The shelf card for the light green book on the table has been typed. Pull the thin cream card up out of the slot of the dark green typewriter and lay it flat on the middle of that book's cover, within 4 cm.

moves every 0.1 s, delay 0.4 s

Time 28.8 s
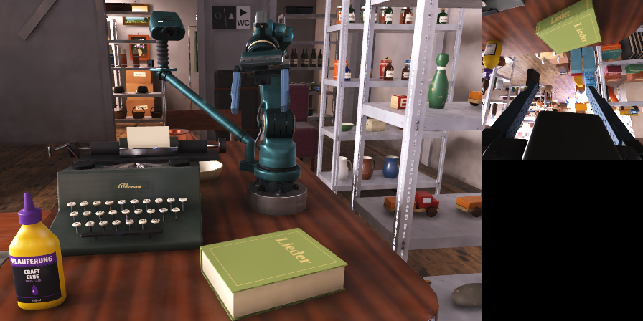C515 R507529433493562422599493486080

hold
R498500501500503498500
R495501502501507495500
R489502504501515489500
R483502507502525482500
R476503510501534476500
R472503513500541472496
R469504515499545470500
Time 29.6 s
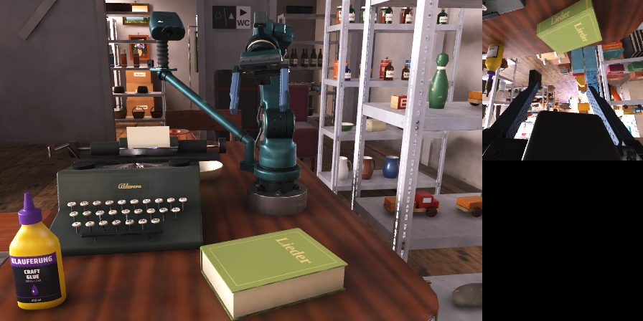C515 R506529433492562422598490481080

R469503516498546470497
R469503516496547470500
R469503517495547471500
R469504518494548472500
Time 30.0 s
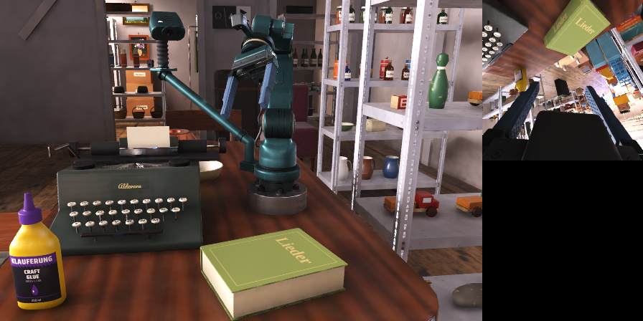C515 R498530436481567428577465447076

R469504519493548474494
R470504520492549475500
R470503521491549476497
R471503522490550476500
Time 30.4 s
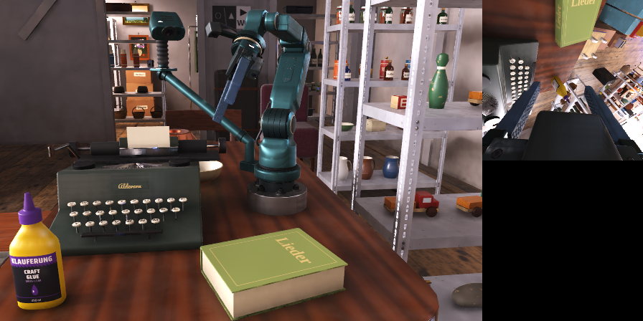C515 R488531442469573439524444421073

R471503523489550477497
R472503523488550478500
R472503524488550479497
R473503524487550481500
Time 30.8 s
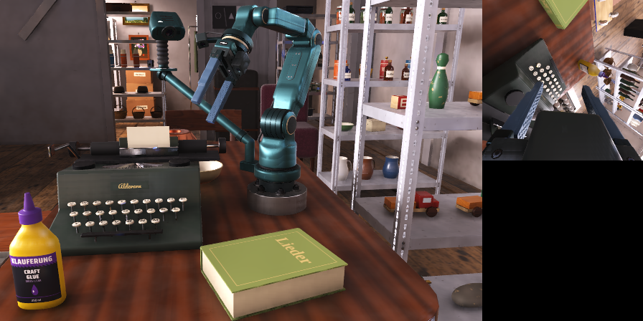C515 R478532448461579452462439430064

R474503525487551482500
R475503526487551483500
R475503527487552483496
R476504528486552484500
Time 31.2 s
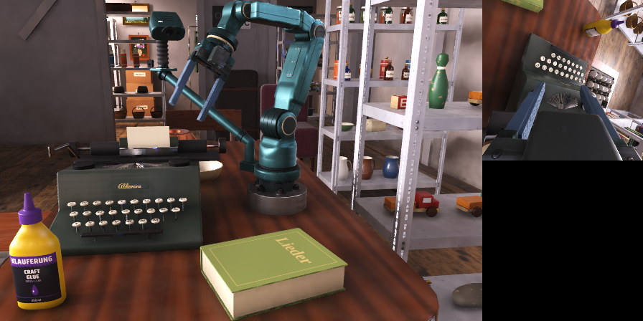C515 R469533456458584465418448474058

R477504528486552485500
R478503529486552487500
R479503529486553487500
R480503529487551488500
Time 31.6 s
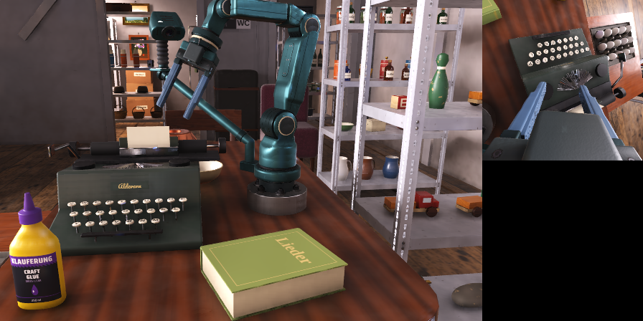C515 R461534465458588477412467533054

R482503527487548490500
R486502523490540492500
R490501517493530494500
R494501511496519497500
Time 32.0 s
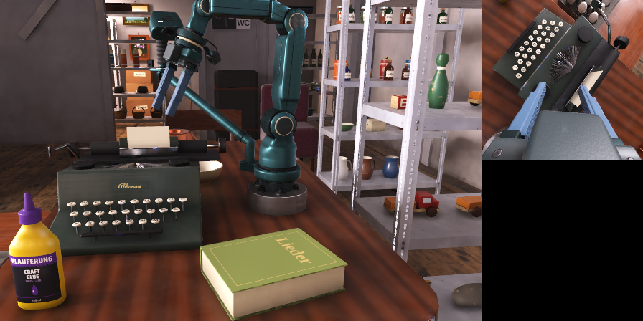C515 R453535474462591486444489582054

hold
R499500502
hold
hold
